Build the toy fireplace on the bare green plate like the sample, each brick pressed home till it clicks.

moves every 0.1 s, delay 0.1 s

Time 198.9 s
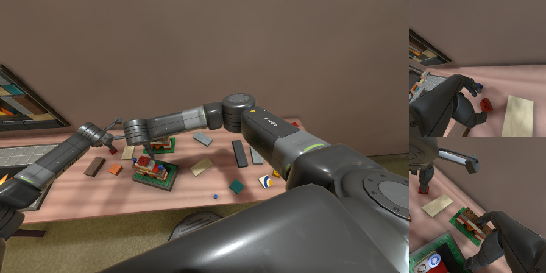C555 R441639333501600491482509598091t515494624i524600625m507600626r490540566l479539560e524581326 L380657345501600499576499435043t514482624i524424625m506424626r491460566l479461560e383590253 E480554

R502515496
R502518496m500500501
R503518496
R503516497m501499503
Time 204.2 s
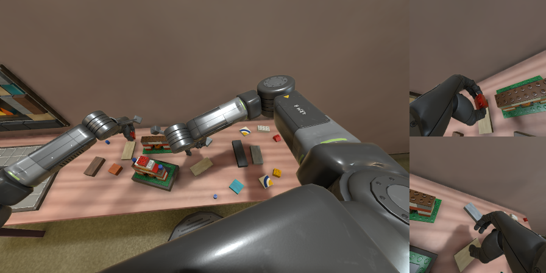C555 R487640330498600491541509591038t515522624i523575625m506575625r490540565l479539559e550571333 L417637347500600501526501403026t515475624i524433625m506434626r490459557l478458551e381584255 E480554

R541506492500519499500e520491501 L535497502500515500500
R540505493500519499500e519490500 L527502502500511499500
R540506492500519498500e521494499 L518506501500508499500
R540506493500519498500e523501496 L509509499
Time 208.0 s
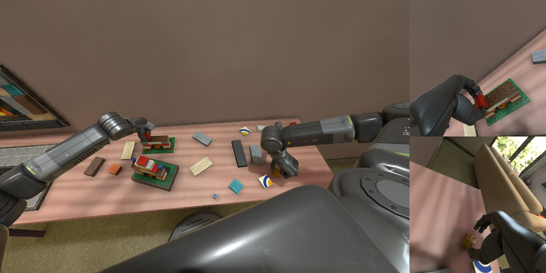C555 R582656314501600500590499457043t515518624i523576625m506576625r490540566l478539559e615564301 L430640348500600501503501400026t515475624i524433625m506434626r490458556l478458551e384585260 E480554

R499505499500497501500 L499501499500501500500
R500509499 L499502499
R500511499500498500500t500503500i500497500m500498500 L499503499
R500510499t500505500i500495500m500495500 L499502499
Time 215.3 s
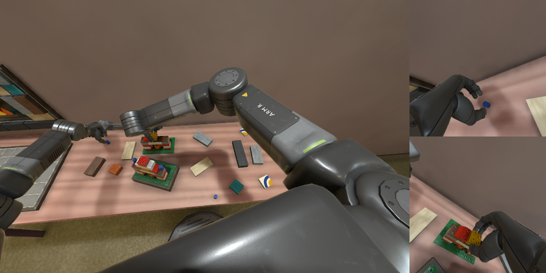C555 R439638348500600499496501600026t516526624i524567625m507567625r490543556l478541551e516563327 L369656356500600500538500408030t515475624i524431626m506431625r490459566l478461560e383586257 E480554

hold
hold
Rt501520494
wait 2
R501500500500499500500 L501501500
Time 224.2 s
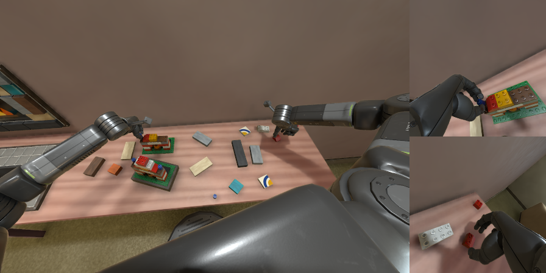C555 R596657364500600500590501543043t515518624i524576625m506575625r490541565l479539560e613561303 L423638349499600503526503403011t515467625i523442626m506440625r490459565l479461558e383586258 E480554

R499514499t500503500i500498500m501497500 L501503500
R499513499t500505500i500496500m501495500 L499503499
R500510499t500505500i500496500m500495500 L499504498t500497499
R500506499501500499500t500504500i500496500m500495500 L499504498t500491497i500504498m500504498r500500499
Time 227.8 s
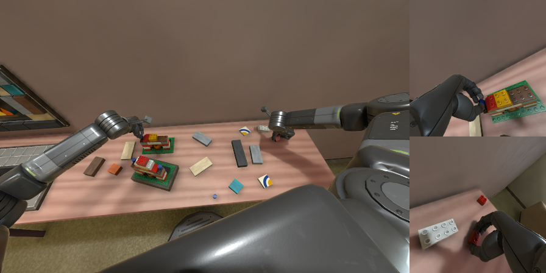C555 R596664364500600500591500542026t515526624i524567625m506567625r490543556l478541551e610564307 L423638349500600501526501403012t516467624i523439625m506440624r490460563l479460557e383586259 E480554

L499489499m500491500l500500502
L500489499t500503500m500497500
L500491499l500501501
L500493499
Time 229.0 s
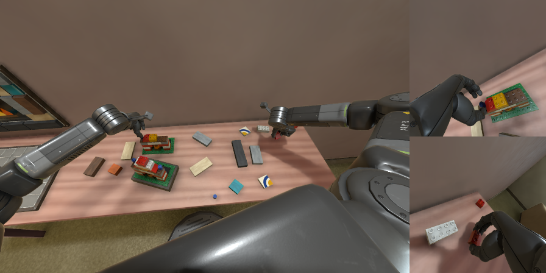C555 R592656363500600500589500545026t515526624i524567625m506567625r490543556l478541551e612562305 L429631347500600501520501402030t515475624i523432625m506429625r490460566l479461559e383583260 E480554

R453477495500489500500 L541490474500517500500t500499500i500501500m500501500r500500501l501500500
R447481494500488500500 L544492471500519500500t500503500i500498500m500501500r500500501l500500501
R445483494500488500500e484498518 L544493471500520500500t499505501e502499504
R446485494499488500500e481498520 L543495471500519500500e504499506
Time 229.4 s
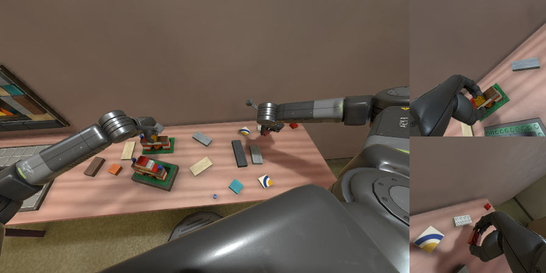C555 R572648361500600501581500559026t515526624i524567625m506567625r490543556l478541551e610561308 L446627336500600501494501400027t515474624i523432625m506431625r490460566l479461560e383583260 E480554

R445486494499487500500e478499521 L544497469500519499500e506501507
R445488493500487501500e476500521 L543501469499519499500
R446489493500488501500 L542505469499519500500
R446489493500488500500 L541511468500519500500
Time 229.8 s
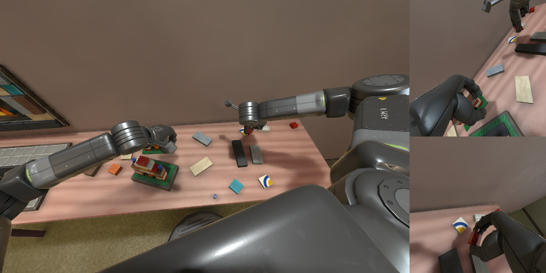C555 R549642359500600500569500573026t515526624i524567625m506567625r490543556l478541551e600560316 L465627324500600500467500406029t515475624i523431625m506431625r490460566l478461560e385583263 E480554

R445489494500488500500 L541515467500519500500
R446490494500488500500 L540519467500519500500
R446491493500488501500 L540522467500519499500
R446491493500487501500 L539524466500519499500
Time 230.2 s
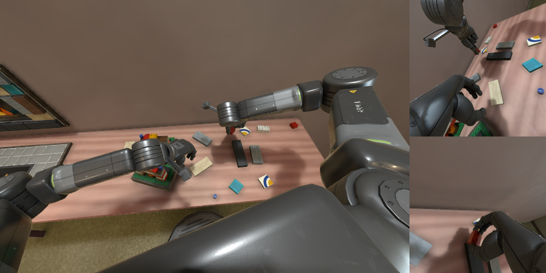C555 R527638357500600500555500584026t515526624i524567625m506567625r490543556l478541551e587561325 L483634310500600501441500419029t515475624i523431625m506431625r490460566l478461560e392589266 E480554

R446491493500487500500 L539525466500519500500e521515507
R445492493500488500500 L540526465500519500500e523514508
R446493494500488501500 L538525466500518500500
R447493494500488501500 L531523469500516500500
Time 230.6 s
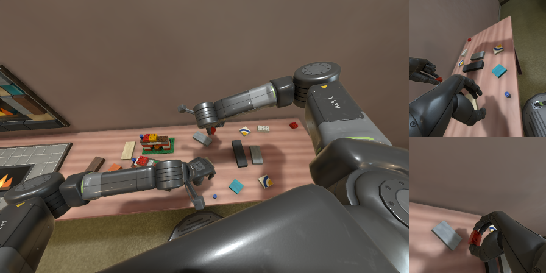C555 R503636354500600499539501592026t515526624i524567625m506567625r490543556l478541551e570561332 L500646296500600500421500438029t515475624i523431625m506431625r490460566l478461560e401596269 E480554

R446493493500487500500 L525521474500513500500
R446495493500487500500 L515517483500508499500
R446496493500488501500 L507512491500504499500
R446497494501488501500 L501507496
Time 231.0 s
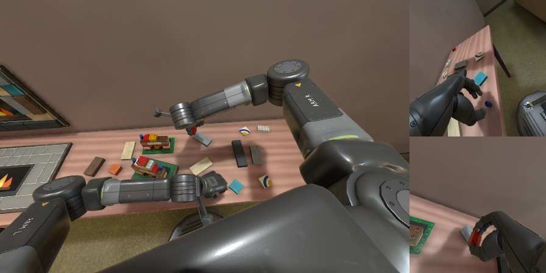C555 R481634352500600499521501598026t515526624i524567625m506567625r490543556l478541551e553561334 L509654287500600500412500452029t515475624i523431625m506431625r490460566l478461560e409602270 E480554

R445499493501488501500 L500503498
R447501493500488500500 L500501499
R450503494500488500500
R458505495500490501500
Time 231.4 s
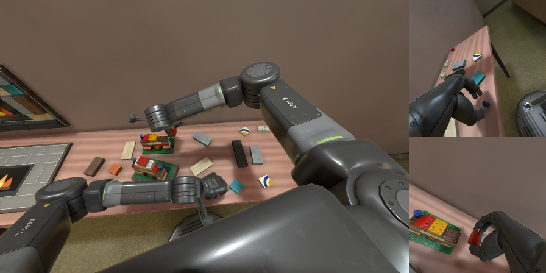C555 R458634350500600499504501600026t515526624i524567625m506567625r490543556l478541551e535563333 L509656287500600500412500452029t515475624i523431625m506431625r490460566l478461560e409603269 E480554

R468508496501493501500
R481511497501496501500
R491511498500497500500
R498507499
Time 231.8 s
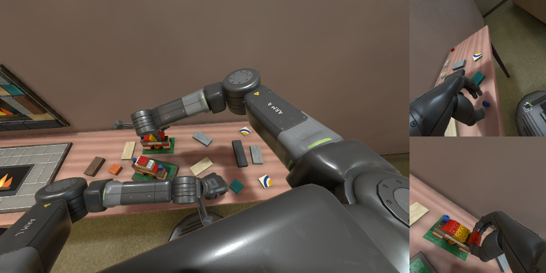C555 R447638348500600499495501600026t515526624i524567625m506567625r490543556l478541551e524565330 L509656287500600500412500452029t515475624i523431625m506431625r490460566l478461560e410603269 E480554

hold
hold
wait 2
R501499500
R502499500
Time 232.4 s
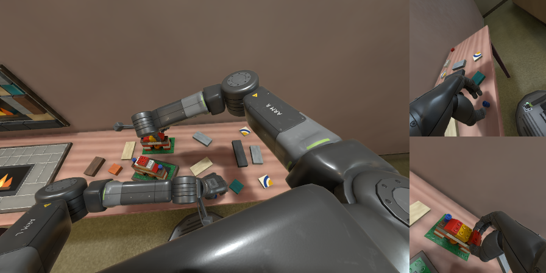C555 R446640348500600499493501600026t515526624i524567625m506567625r490543556l478541551e523566330 L509656287500600500412500452029t515475624i523431625m506431625r490460566l478461560e409603269 E480554

hold
hold
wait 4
R499501499 L501502499
R497503499 L501506499500501501500
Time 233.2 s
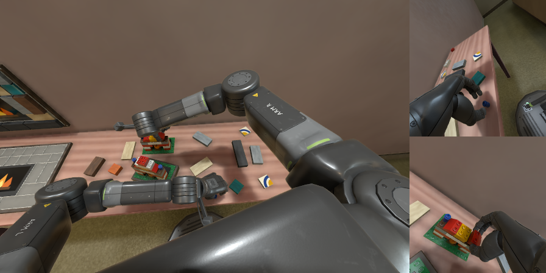C555 R446640348500600499494501600026t515526624i524567625m506567625r490543556l478541551e524566330 L509656287500600500412500452029t515475624i523431625m506431625r490460566l478461560e409603269 E480554

R497503499 L501510499
R499503499 L501512499t500497500i500502500m500502500
R500502499 L500511499t500495500i500504500m500507500
R500501499 L500509499i500504500m500504500
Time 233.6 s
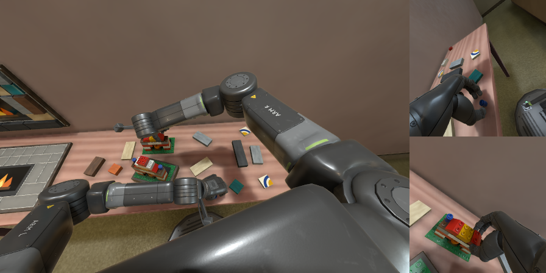C555 R445641348500600499494501600026t515526624i524567625m506567625r490543556l478541551e523567329 L510660287499600500412500453026t515474624i523432625m506433625r490460566l478461560e410604268 E480554

L500505499t500496500i500504500m500504500
L501503500t500497500i500504500m500504500
Lt500497500i500505500
Lt500501500i500501500m501500500
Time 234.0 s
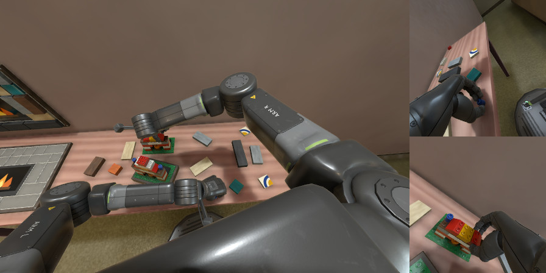C555 R445642349500600499494501600026t515526624i524567625m506567625r490543556l478541551e522568329 L509663287499600500412500453016t515469624i523438625m506439625r490460566l478461560e410606267 E480554

L500499499t500494498i500503499m500502499r500500499l501500499
Lt500499500i500501500m500501500r499500500l501500500
Lt500497500i500501500r500500499
Lt501491497i499505498m500504498r500500498l500500498
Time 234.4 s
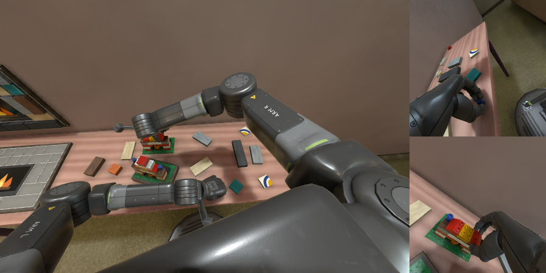C555 R445642349500600499494501600026t515526624i524567625m506567625r490543556l478541551e522568329 L509663287499600500412500453012t515467624i524440625m506440625r490460566l479461560e410606267 E480554

Lt502484494i499508497m499507496r500500497
Lt501488496i499506498m499506497r500500497l501500497
Lr500500497
Li499506498m500506498r500500497l501499498
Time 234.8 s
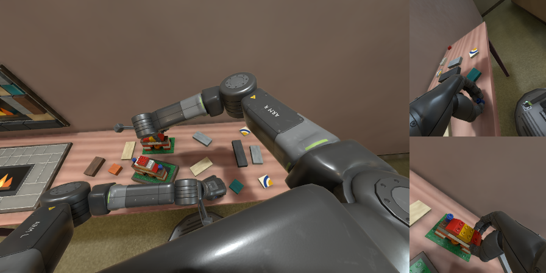C555 R445642349500600499494501600026t515526624i524567625m506567625r490543556l478541551e522568329 L509663287499600500412500453007t516464623i524442624m506441624r490460563l479461557e410606267 E480554

Lr500500497l500500498
Lt500491497r500500497l500500498
Li499505498m500505498l500500498
Rt503523493i498489497 Lt500492498i499504499r500499498l500499498
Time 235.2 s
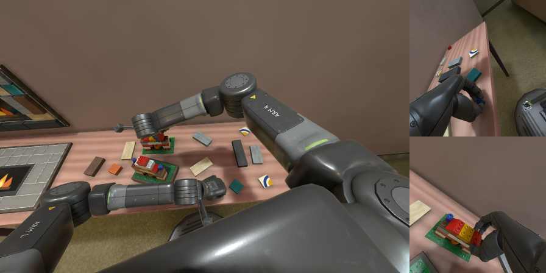C555 R445642349500600499494501600026t515526624i524567625m506567625r490543556l478541551e522568329 L509663287499600500412500453007t516464623i524442624m506441624r490460559l479460554e410606267 E480554

R501502499t503525492i498488496m500488496 Lt500493498m500504498r500499498l500499498
R501503499
R501506499 Lt500493498i499503499m500504499r500499499l500499499
R501509499 Lt500494498m500503499l500499499
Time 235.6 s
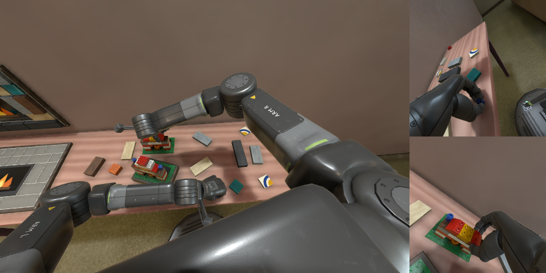C555 R445642349499600499493501600026t515526624i523567625m506567625r490543556l478541551e522568329 L509663287499600500412500453008t515464623i524442625m506441624r490459557l479459552e410606268 E480554

R501510499 Lt500495498r499499499
R501509499500500500500 Lr499499499
Lt499495499i499502499r500499499
Lt500494498i499503499r500499499
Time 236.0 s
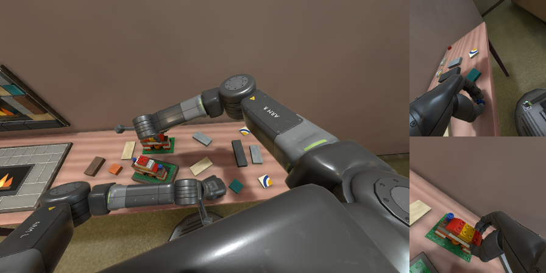C555 R445643349499600500493500600026t515526624i523566624m506566625r490543556l478541551e522569330 L509663288499600500412500453009t515465623i523442625m506441625r490458556l478458551e410606268 E480554

Lt500493498
hold
Rt502520494i499492498m500492497
R501503499t501507499i500497500m500497500
R501499499t500499500i500501500m500501500 L499498500
